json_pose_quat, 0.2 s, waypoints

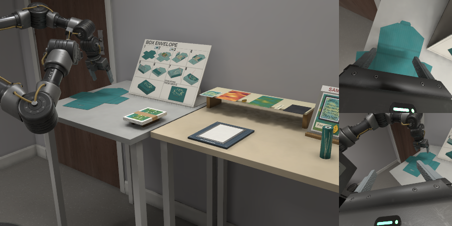R 453 -97 292, 4 98 -21, 100 -6 -6, 110. L 705 306 81, 29 22 -93, 60 -80 0, 100. Base. Camera 223 -1683 576, 37 87 -33, 91 -40 -3
{"right": {"position": [0.453, -0.097, 0.292], "rotation": [0.449, -0.580, -0.521, -0.438], "gripper": 0.110}, "left": {"position": [0.705, 0.306, 0.081], "rotation": [0.061, -0.932, -0.312, -0.175], "gripper": 0.100}, "base": [0.000, 0.000, 0.000]}

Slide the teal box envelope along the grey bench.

{"right": {"position": [0.452, -0.096, 0.293], "rotation": [0.449, -0.579, -0.521, -0.438]}, "left": {"position": [0.728, 0.298, 0.045], "rotation": [0.059, -0.931, -0.311, -0.180]}, "base": [0.000, 0.000, 0.001]}
